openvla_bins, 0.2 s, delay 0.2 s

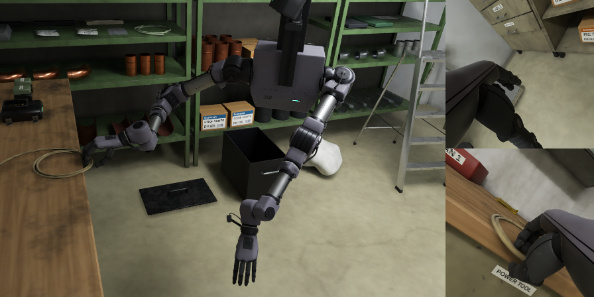R -506 57 1486, -56 80 21, -73 -37 -57, 27, tips 16 29 123, 23 70 125, 5 73 125, -13 73 121, -34 73 110. L 62 439 1387, -6 87 49, 18 -48 86, 96, tips 15 12 123, 26 -105 124, 5 -106 125, -16 -106 122, -40 -102 103. Base. Camera 1687, 6 -87 -49

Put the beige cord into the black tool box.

120 136 129 118 115 150 102 128 128 128 128 128 128 128 128 128 128 128 128 128 128 128 128 128 128 128 128 128 255 128 128 128 128 128 128 128 128 128 128 128 128 128 128 128 128 128 128
